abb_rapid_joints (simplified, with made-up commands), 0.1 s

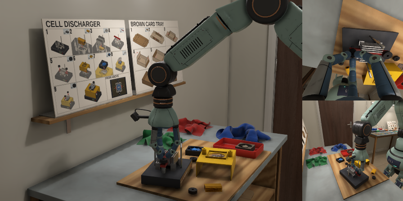R joints -10 32 89 -1 51 112, 524 93 107, -1 0 -100, -20 -98 0, 11, tips 0 -13 146, 12 7 147, -12 7 147. Torso joints 262. Base. Camera -24 1043 495, 52 -83 -20, -85 -53 -1
MoveAbsJ [-9.7,31.8,89.0,-1.4,51.1,111.9], v10, fine, tool0;
g_MoveTo 10.9;
Set_thumb [0.0,-13.3,146.5];
Set_index [11.5,6.9,146.9];
Set_middle [-11.7,6.8,146.8];
Set_torso [262.4];
Set_base [0.0,0.0,0.0];

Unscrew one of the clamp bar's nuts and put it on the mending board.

MoveAbsJ [-9.7,32.0,88.9,-1.6,51.1,138.7], v10, fine, tool0;
g_MoveTo 10.5;
Set_thumb [0.0,-13.6,146.4];
Set_index [11.9,6.3,146.8];
Set_middle [-11.9,7.1,146.7];
